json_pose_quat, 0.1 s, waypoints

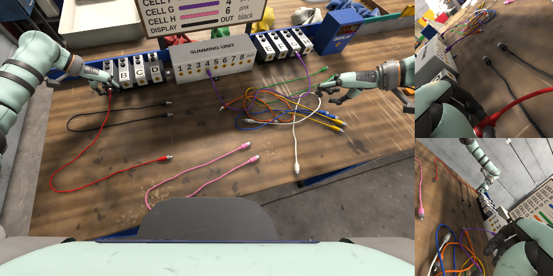R 428 -322 144, 9 28 -96, 28 91 30, 13, tips 14 21 90, 14 58 92, 5 36 62. L 534 341 42, -8 -3 -100, -24 97 0, 2, tips 16 -28 90, 16 -48 92, 5 -38 53. Base. Head 0 57. Camera 109 0 530, 46 0 -89, 0 -100 0
{"right": {"position": [0.428, -0.322, 0.144], "rotation": [0.022, 0.146, 0.978, 0.148], "gripper": 0.013, "thumb": [0.014, 0.021, 0.090], "index": [0.014, 0.058, 0.092], "middle": [0.005, 0.036, 0.062]}, "left": {"position": [0.534, 0.341, 0.042], "rotation": [0.042, 0.123, -0.992, 0.008], "gripper": 0.002, "thumb": [0.016, -0.028, 0.090], "index": [0.016, -0.048, 0.092], "middle": [0.005, -0.038, 0.053]}, "base": [0.000, 0.000, 0.000], "head": [0.002, 1.000]}

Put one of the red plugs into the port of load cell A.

{"right": {"position": [0.430, -0.322, 0.142], "rotation": [0.021, 0.146, 0.979, 0.143], "gripper": 0.012, "middle": [0.005, 0.036, 0.061]}, "left": {"position": [0.545, 0.344, 0.043], "rotation": [0.040, 0.124, -0.991, 0.006], "gripper": 0.000, "thumb": [0.017, -0.046, 0.079], "index": [0.020, -0.029, 0.078]}, "base": [0.000, 0.000, -0.001], "head": [0.005, 0.995]}
